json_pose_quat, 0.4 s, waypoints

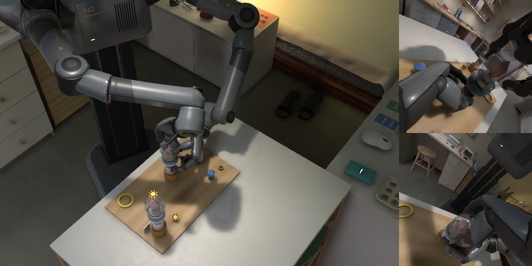R 522 13 178, 0 -1 -100, -99 -15 1, 50, tips 16 13 124, 27 80 125, 6 78 125, -13 40 59. L 522 20 76, -5 -94 -34, -98 -1 19, 14, tips 16 -26 123, 25 -67 124, 6 -45 63, -14 -43 57. Camera 1371 -289 1279, -59 28 -76, 45 89 -1
{"right": {"position": [0.522, 0.013, 0.178], "rotation": [0.005, 0.758, -0.652, 0.002], "gripper": 0.050, "thumb": [0.016, 0.013, 0.124], "index": [0.027, 0.080, 0.125], "middle": [0.006, 0.078, 0.125], "ring": [-0.013, 0.040, 0.059]}, "left": {"position": [0.522, 0.020, 0.076], "rotation": [0.456, 0.619, -0.535, 0.350], "gripper": 0.014, "thumb": [0.016, -0.026, 0.123], "index": [0.025, -0.067, 0.124], "middle": [0.006, -0.045, 0.063], "ring": [-0.014, -0.043, 0.057]}}

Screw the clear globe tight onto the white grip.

{"right": {"position": [0.522, 0.011, 0.176], "rotation": [0.003, 0.383, -0.924, 0.000], "gripper": 0.035, "thumb": [0.019, 0.036, 0.120], "index": [0.026, 0.066, 0.123], "middle": [0.006, 0.066, 0.122], "ring": [-0.013, 0.041, 0.058]}, "left": {"rotation": [0.456, 0.620, -0.535, 0.350], "gripper": 0.000, "thumb": [0.026, -0.065, 0.106], "index": [0.022, -0.029, 0.104], "ring": [-0.013, -0.043, 0.057]}}
